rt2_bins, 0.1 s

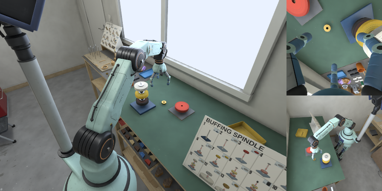R 628 154 211, 0 0 -100, -26 96 0, 113, tips 0 -64 147, 56 33 146, -56 32 146. Base. Camera -147 -400 824, 58 54 -61, 64 -76 -6

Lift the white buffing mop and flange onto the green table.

0 119 137 140 127 128 109 53 128 128 128 128 128 128 128 128 128 128 128 128
